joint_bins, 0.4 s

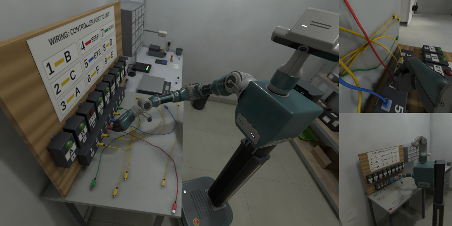R joints 12 49 -18 89 70 -27 -90, 621 -331 860, 76 -30 -58, 37 93 0, 0, tips 17 37 124, 18 53 125, 7 44 65, -10 42 58, -22 40 53. Torso joints 731. Base. Camera 611 337 1562, -32 -69 -65, -94 30 15

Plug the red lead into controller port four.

130 128 127 125 131 128 125 1 129 132 125 129 124 125 127 128 127 128 128 128 128 129 127 128 128 128 128
